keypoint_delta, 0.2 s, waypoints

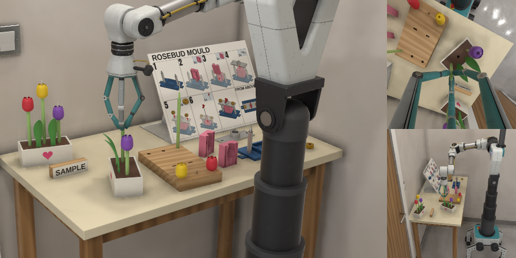R -172 626 1653, 0 100 0, -85 0 -53, 5, tips 0 -9 198, 7 4 198, -7 4 198. Camera 785, 1 36 93, 100 -4 0

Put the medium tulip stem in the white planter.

R500511500496500498504500502t500511496i485490493m515491494
